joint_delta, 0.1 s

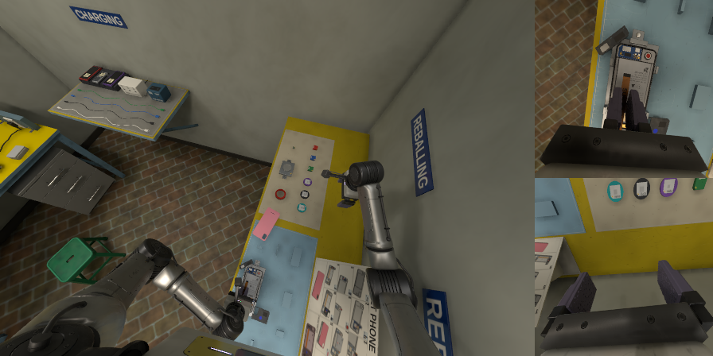R joints 28 16 -20 90 25 -110 109, 537 -223 1140, 1 1 -100, 100 3 1, 94. L joints 21 26 -121 109 -20 -87 -64, 102 86 939, 47 -4 -88, -7 -100 1, 10. Torso joints 671. Base. Camera 221 14 1799, 43 10 -90, 22 -98 0

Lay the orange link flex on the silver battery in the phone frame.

L502500502497504504499498 B500500500
